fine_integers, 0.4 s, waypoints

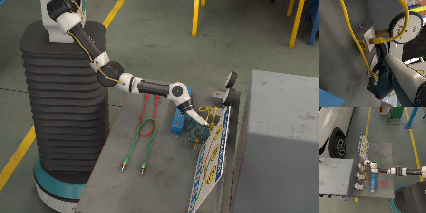R 584 -560 30, -14 -63 -77, 98 -21 0, 2, tips 18 34 106, 19 58 107, 6 43 66, -9 40 59, -21 39 53. Base. Camera 412 -1885 1214, 1 80 -60, 100 1 3
58360,-55972,2994,20285,16370,-7379,170,1825,3390,10602,1854,5783,10724,649,4337,6595,-948,3998,5868,-2109,3949,5309,0,0,0

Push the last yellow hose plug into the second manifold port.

58328,-56013,4778,20293,16376,-7392,0,1856,4105,10183,1968,5072,10383,650,4437,6303,-1046,4174,5604,-2122,4101,5145,9,1,1
